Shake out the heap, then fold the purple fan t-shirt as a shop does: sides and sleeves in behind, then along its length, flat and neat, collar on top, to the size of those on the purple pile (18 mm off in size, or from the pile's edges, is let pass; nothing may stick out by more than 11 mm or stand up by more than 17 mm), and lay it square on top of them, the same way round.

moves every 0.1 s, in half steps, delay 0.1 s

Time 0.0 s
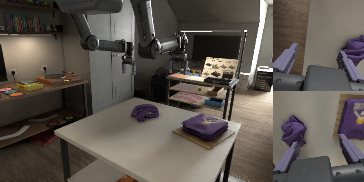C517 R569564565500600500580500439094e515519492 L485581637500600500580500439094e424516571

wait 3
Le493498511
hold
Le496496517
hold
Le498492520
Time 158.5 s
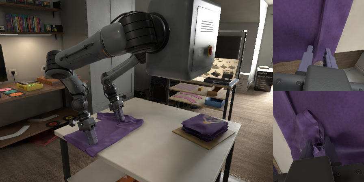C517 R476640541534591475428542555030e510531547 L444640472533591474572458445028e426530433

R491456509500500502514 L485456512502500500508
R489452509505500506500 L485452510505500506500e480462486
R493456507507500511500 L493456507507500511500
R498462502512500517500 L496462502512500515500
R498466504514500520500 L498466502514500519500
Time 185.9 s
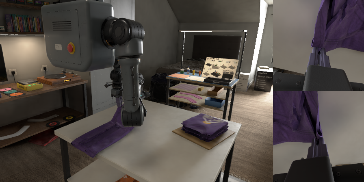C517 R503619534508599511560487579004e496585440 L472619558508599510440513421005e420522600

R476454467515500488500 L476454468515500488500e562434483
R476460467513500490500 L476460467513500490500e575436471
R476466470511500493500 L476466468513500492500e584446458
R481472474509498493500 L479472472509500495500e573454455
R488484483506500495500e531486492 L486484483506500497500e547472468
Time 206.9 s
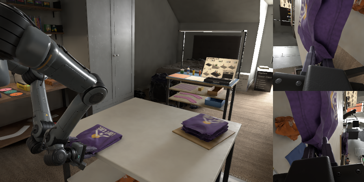C517 R447644460556538574523407530014e457551420 L416644484556537574478593470017e373551485

R500502498500500500493 L498500500500500500494
R500502498500500500495 L498502500498500502495
R498502498500500500495 L498504498498500502500
R498502498500500500495
hold
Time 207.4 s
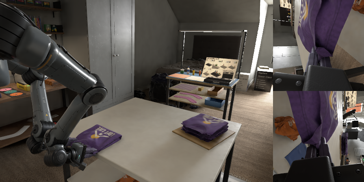C517 R447644460556537574522407530010e457551420 L416644484556537574477593470008e373551485

hold
hold
L498502498
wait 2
R500484500493502505500 L500484500494500505500
R502464502487502510500 L500466502489500509500
R507452507487500512500 L505454509487500510500
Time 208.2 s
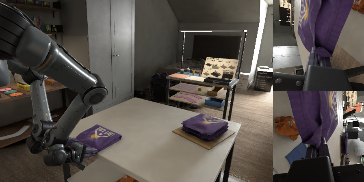C517 R447643460556539573523408531009e459550420 L416642484556539573476592469008e373550487

R507448511487498510500 L509450511487500510500
R507448511487500510500 L509446509485500512500
R510446513485500512500 L509446511483500512500
R512446517483500512500e534432512 L512446517483500512500e484450538
R515444522483500512500e524420517 L517444522485500512500
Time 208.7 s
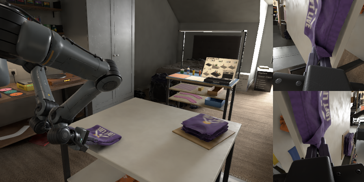C517 R449629462551554567533416544009e473535420 L418629486551555567467584456008e367537501

R519444524483502512500e530412513 L519442524483500512500
R521444524481502514500e543416489 L519444526483500512500
R521444526481500514500e552432466 L521444526483498514500
R521444528483500514500e548440464 L521444528481498514500
R522444532485500514500 L524446532481500512500
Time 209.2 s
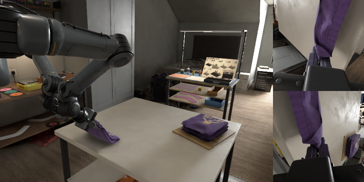C517 R454613469543570556542429556009e483514419 L423613493543570557458571444008e364520509

R524446535483500512500 L526446535483500512500
R526446535483500512500 L526446533483500512500
R528448533483500514500 L528448533485500512500
R526448533485500512500 L526448535487500512500
R524446533489500509500e503456494 L524446532487500510500
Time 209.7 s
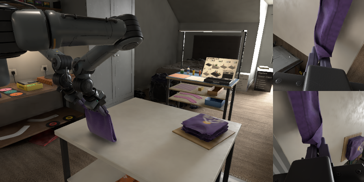C517 R461598478534583544550444566009e490499412 L430598502534583545450556434008e358504515

R522446532491500507500 L522446532489500507500
R521446528491500507500 L522448530491500507500
R523448526491500507500 L521448526491500507500
R521450526491500507500 L521450526491500507500e504464496
R519454524491500505500 L517452526493500507500
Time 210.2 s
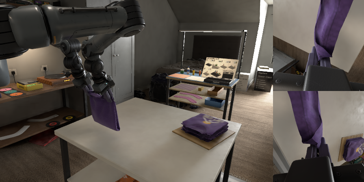C517 R467583486527589537554454571008e491489410 L436583510528589536446546429008e356495515

R517456522493500505500 L517454522493500505500
R516458520493500505500 L516458520493500505500
R514462519494500505500 L514462519494500505500
R507476511496500502500 L509478511
hold
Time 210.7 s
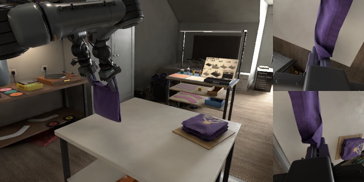C517 R472571492523592530556462574008e489483411 L441571516523592530444538426008e357488514

L498500498
hold
hold
hold
hold
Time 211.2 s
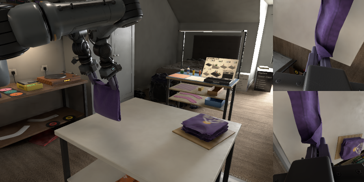C517 R472570493523593530556462574008e489483411 L441570517523593530444538426008e357487514

hold
hold
hold
hold
hold
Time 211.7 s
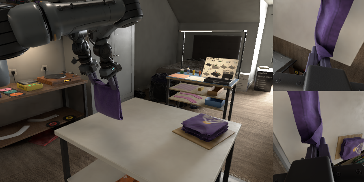C517 R472570493523593530556462574008e489483411 L441570517523593530444538426008e357487514

hold
hold
hold
hold
hold
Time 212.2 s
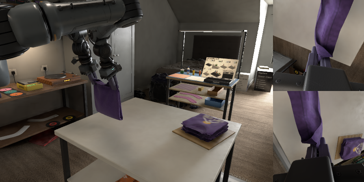C517 R472570493523593530556462574008e489483411 L441570517523593530444538426008e357487514

B502499500
B506497498
B513493496
B520489495
B526485494
